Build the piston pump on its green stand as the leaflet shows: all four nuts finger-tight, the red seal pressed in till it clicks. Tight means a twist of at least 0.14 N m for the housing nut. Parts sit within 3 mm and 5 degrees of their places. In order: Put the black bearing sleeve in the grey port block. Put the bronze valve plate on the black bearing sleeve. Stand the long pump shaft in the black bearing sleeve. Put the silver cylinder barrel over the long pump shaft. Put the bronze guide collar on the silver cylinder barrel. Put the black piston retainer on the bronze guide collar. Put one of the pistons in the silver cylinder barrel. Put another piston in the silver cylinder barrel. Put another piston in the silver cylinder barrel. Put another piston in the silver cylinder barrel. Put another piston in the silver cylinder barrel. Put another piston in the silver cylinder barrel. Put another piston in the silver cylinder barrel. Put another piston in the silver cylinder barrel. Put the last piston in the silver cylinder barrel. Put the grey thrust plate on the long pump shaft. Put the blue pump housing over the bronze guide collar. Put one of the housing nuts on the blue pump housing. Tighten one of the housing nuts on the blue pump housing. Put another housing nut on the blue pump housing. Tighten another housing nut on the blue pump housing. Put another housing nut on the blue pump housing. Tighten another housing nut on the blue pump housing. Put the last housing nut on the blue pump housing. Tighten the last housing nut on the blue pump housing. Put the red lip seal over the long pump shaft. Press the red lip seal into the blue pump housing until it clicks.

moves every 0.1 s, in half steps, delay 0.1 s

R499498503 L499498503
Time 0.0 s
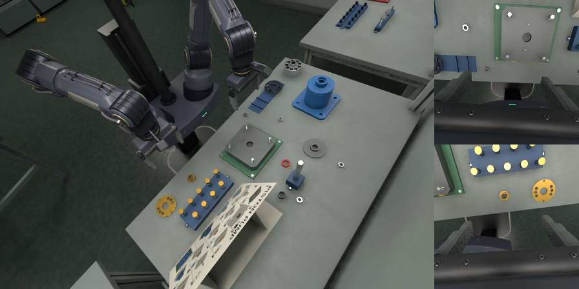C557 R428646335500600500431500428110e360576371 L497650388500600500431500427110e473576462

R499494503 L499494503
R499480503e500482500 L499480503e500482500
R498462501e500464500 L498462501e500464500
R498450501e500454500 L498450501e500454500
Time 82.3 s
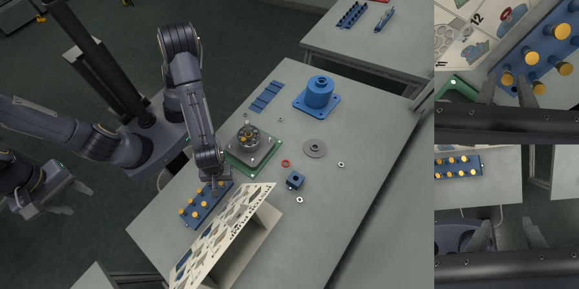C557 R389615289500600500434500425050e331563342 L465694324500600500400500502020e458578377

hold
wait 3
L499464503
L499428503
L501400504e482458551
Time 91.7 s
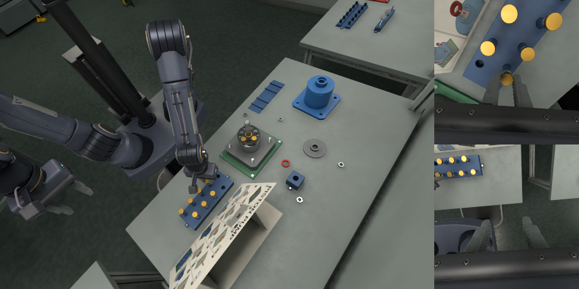C557 R389615289500600500434500425050e331563342 L451694328500600500402500519019e452575378

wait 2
L499466503
L501432502
L501406504
L506400506
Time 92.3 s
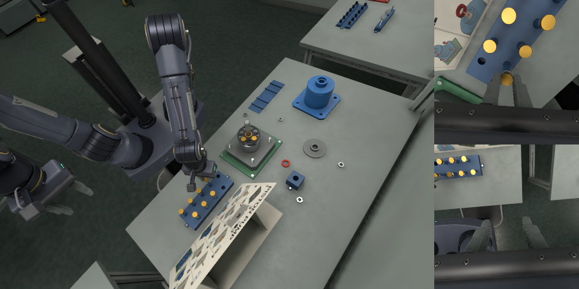C557 R389615289500600500434500425050e331563342 L451685328500600500402500519019e451570385

L527404511500504500500
L551416522500508500500
L572432529500510500500
L584448533500512500500
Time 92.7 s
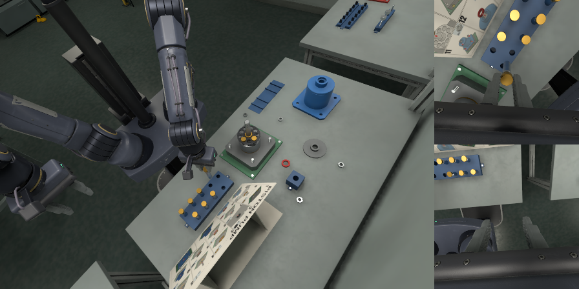C557 R389615289500600500434500425050e331563342 L457667330500600499402500522019e453565396

L592460537500514500500
L593466539500514500500
L593472539502514499500
L595476540501514497500
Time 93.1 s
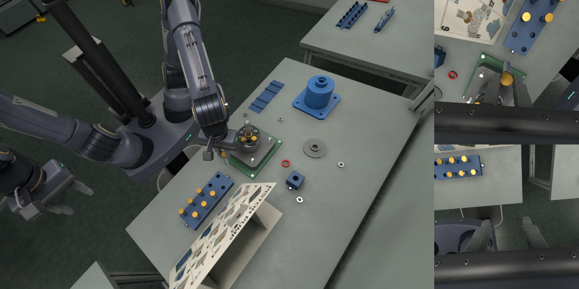C557 R389615289500600500434500425050e331563342 L479657338499600500406500533019e461564407

L597480544499516498500
L592484549500516500500
L586488562500514500500
L571496572500514500500
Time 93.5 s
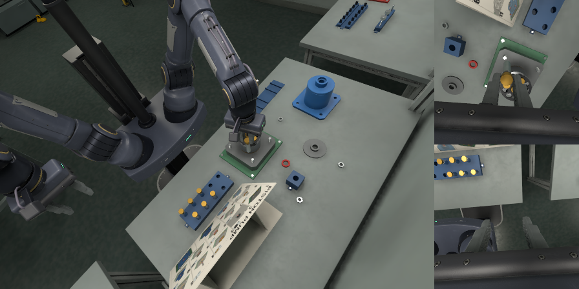C557 R389615289500600500434500425050e331563342 L499653348500600500410500543019e466565414

L543508584499514498500
L515522588499510498500
L491524576500506500500
L477522555
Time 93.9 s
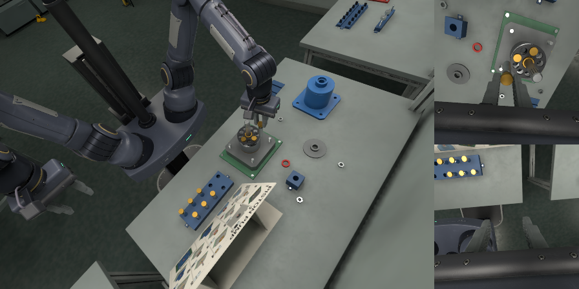C557 R389615289500600500434500425050e331563342 L507656364500600499414500551019e466564422

L477516536
L482510521
L490504512
hold
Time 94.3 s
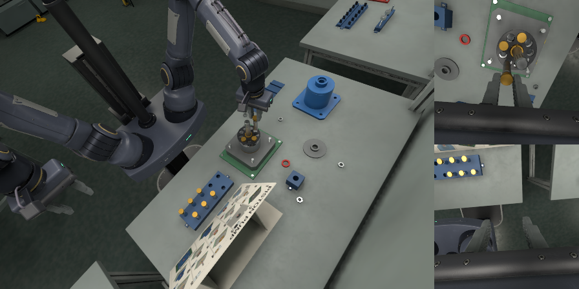C557 R389615289500600500434500425050e331563342 L503660372500600500414500552019e463563428

hold
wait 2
L498498501
L497498499
hold
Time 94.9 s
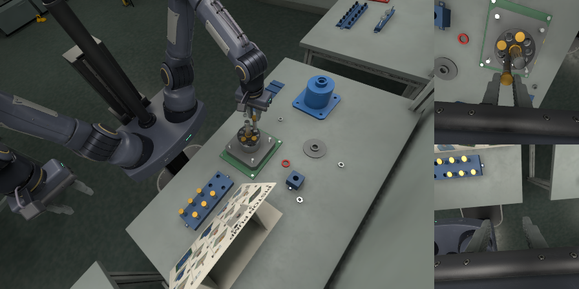C557 R389615289500600500434500425050e331563342 L502660372500600500414500551019e463563428

hold
hold
L499508504
L499518504
L499526504
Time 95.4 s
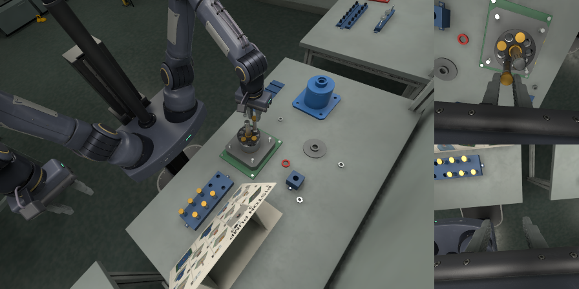C557 R389615289500600500434500425050e331563342 L502662372500600500414500552019e464563428

L499530503
L499546503
L497558503e516508469
L497552503
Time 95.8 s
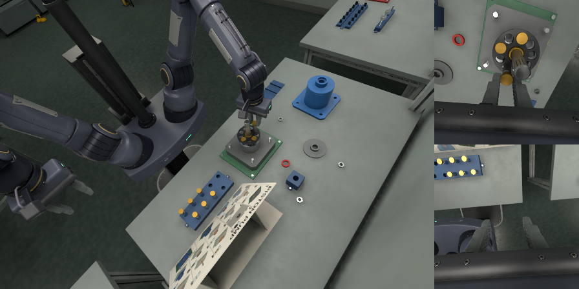C557 R389615289500600500434500425050e331563342 L502672373500600500414500551019e467565423

L496544501
L497530503
L497520503
hold
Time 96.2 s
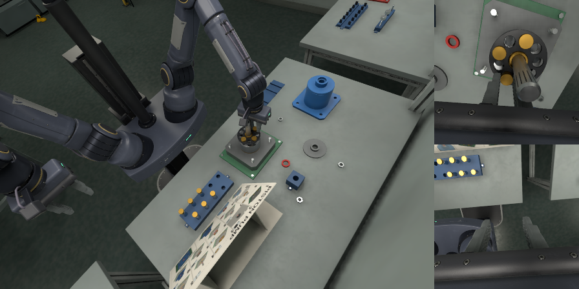C557 R389615289500600500434500425050e331562342 L502679373500600499414500552019e469566420

hold
hold
L497500503500500500515
L497500503500500500511
hold
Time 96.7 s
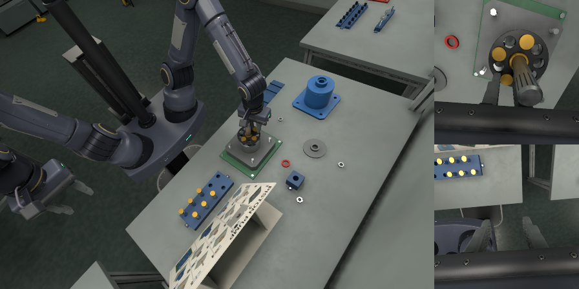C557 R389615289500600500434500425050e331562342 L502680373500600499414501552019e470566419

hold
L498498501
hold
hold
